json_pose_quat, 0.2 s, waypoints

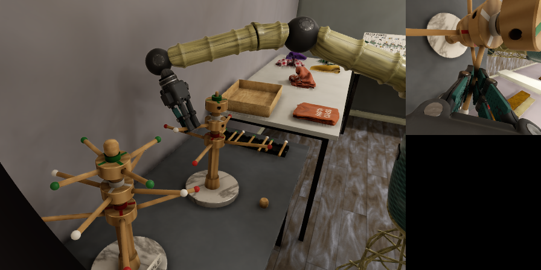R 806 165 326, -53 1 -85, -83 21 52, 10. Camera 331 903 756, 44 -76 -47, -86 -51 2
{"arm": {"position": [0.806, 0.165, 0.326], "rotation": [0.214, 0.604, -0.747, -0.177], "gripper": 0.010}}

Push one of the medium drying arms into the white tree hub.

{"arm": {"position": [0.800, 0.163, 0.327], "rotation": [0.107, 0.585, -0.804, -0.013], "gripper": 0.000}}
